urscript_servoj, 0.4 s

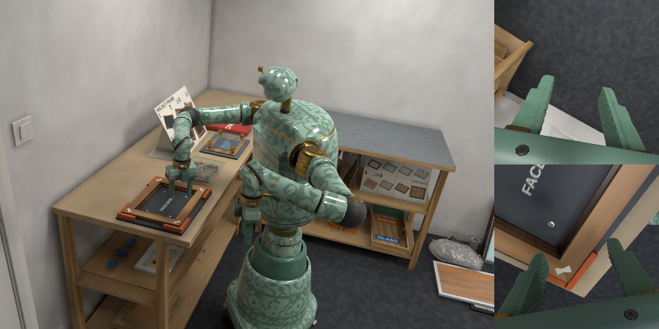R joints 94 15 -87 92 -131 111 123, 476 -14 115, 1 1 -100, -99 -14 -1, 60. L joints 105 86 -82 121 143 -127 67, 371 410 208, 1 0 -100, 25 97 0, 46. Torso joints 303. Base. Camera 800 1340 978, -36 -81 -46, -93 35 9
servoj([1.6374, 0.2557, -1.5227, 1.6095, -2.2808, 1.9299, 2.1514]) # right
rq_move(116) # right
servoj([1.8331, 1.4982, -1.4278, 2.1098, 2.4941, -2.2218, 1.1682]) # left
rq_move(149) # left
set_torso([0.303])
set_base([0.000, 0.000, 0.0000])

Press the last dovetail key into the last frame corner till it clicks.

servoj([1.7673, 0.5795, -1.4660, 1.9441, -2.1781, 2.0587, 2.1032]) # right
rq_move(101) # right
servoj([1.8330, 1.4980, -1.4280, 2.1103, 2.4937, -2.2226, 1.1693]) # left
set_base([0.000, 0.000, 0.0002])
